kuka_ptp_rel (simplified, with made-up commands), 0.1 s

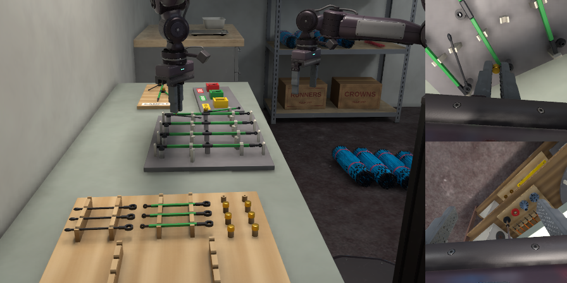R joints -17 5 -15 115 1 -97 14, 352 -148 81, 0 0 -100, 0 100 0, 110. L joints 72 46 -99 78 -66 -8 127, 503 292 83, 0 0 -100, -11 99 0, 10. Torso joints 818. Base. Camera -298 1130 412, 59 -73 -35, -78 -63 0

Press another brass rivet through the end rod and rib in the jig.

R: PTP_REL {A1 -0.02, A2 0.04, A3 -0.06, A4 0.04, A5 0.01, A6 0.00, A7 0.06}
L: PTP_REL {A1 0.01, A2 -4.53, A3 0.94, A4 -6.35, A5 -0.96, A6 0.73, A7 2.52}
L: GRIP(0.0)
